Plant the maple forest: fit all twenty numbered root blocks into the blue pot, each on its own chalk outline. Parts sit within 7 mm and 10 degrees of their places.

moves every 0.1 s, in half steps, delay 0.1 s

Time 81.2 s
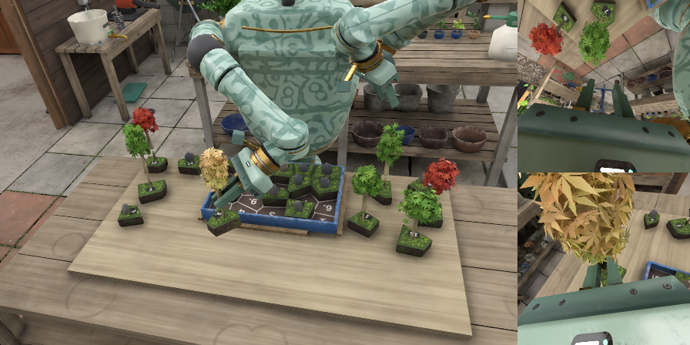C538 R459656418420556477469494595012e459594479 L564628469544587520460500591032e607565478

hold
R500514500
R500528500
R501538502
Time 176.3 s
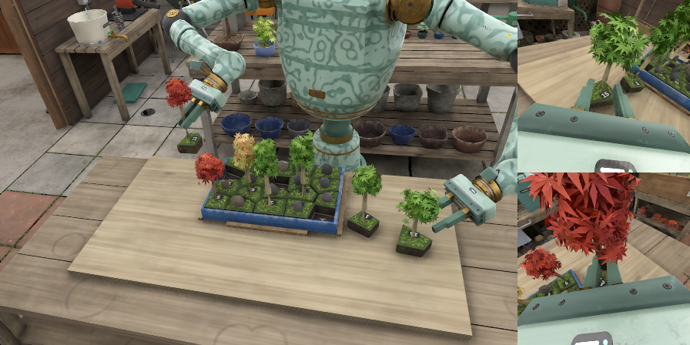C538 R433646487440546434424493564012e422606578 L579675413411533469466494594034e650614483

R617498482500422500500e490472520
R619500482500422500500e494476513
R617504482500424500500e496476501
R612506480500426500500e503476484
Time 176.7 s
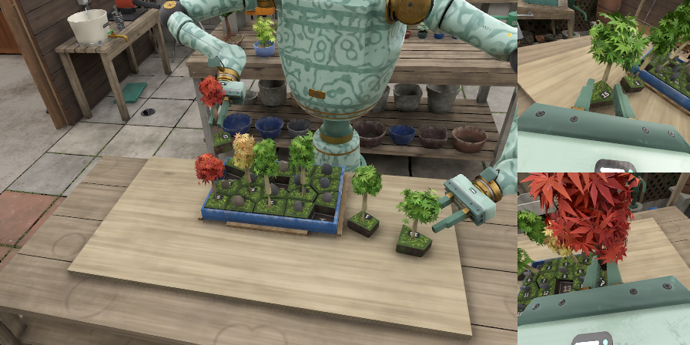C538 R457646483483546413402493516012e420601582 L579675414411533469466494594034e650614483

R605510474500428500500e508476468
R598512470500430500500e513474453
R588514467500434500500e521472440
R577516465500440500500e529472431
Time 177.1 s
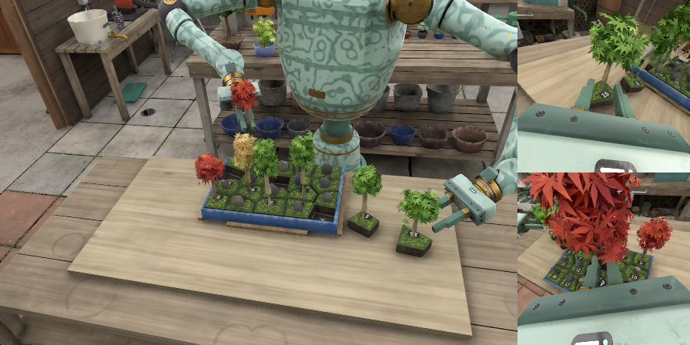C538 R479648478527546416406493466012e421596576 L579675414411533469466494594034e650614483

R561516464500448500500
R548516466500456500500
R532512470498470501500
R521510476498484501500
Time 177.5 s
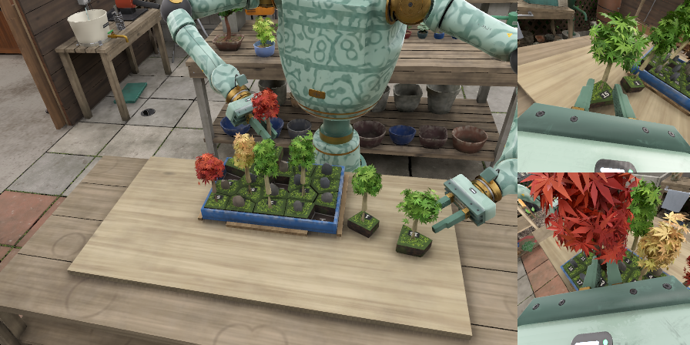C538 R493651471557546432426494433012e428591562 L579675413411533469466494594034e650614483

R511506488
hold
R500498500
hold
